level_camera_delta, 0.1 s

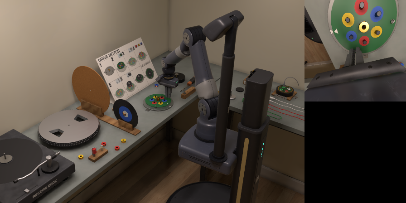R 93 1227 2115, 0 100 -1, -87 1 49, 7. Base. Camera 1261, 0 51 86, 100 0 0

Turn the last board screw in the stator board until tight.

R500500501501555500493 B500500500
